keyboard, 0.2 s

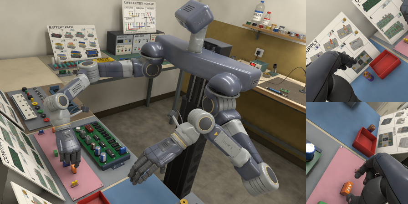R -220 677 676, 0 100 0, 61 0 -79, 22, tips 15 21 124, 15 72 126, 6 44 74, -9 40 66, -21 40 60. L 61 549 531, -17 98 -9, 86 20 48, 96, tips 15 12 123, 21 -106 124, 4 -106 125, -13 -107 122, -28 -104 102. Base. Camera 741, 7 48 87, 99 -14 0

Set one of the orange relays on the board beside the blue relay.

R> a1 f11
